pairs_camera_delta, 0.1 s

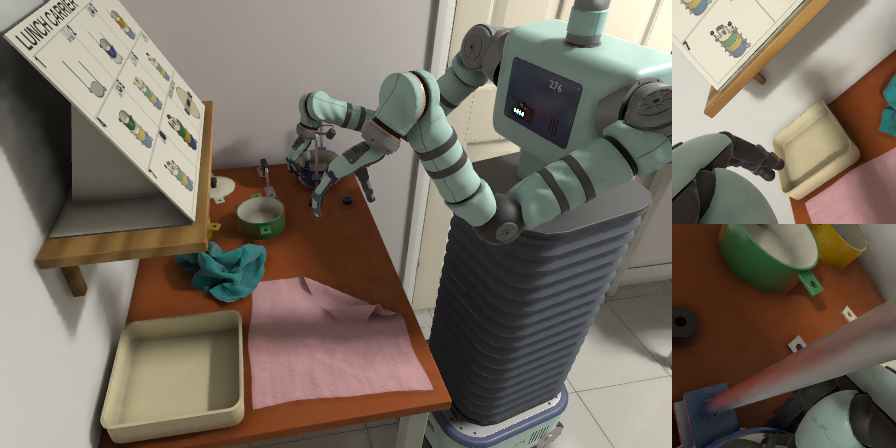R -93 -149 1397, 25 69 68, -88 45 -14, 0, tips 11 33 104, 17 41 104, 3 47 105. L 14 -35 801, -1 81 59, 92 -22 33, 81, tips 13 10 103, 18 -89 104, 3 -90 105. Base. Camera 753, 1 -80 -59

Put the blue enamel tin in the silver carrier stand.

R: position x=-5 y=-2 z=+1 rotation rx=-0.1 ry=+7.7 rz=+5.6 thumb thumb_x=+7 thumb_y=+25 thumb_z=-12 index index_x=-1 index_y=-14 index_z=-8 middle middle_x=+1 middle_y=-8 middle_z=-3 | L: position x=+0 y=+0 z=+0 | base forward=+0 left=+0 turn_left=+0.0
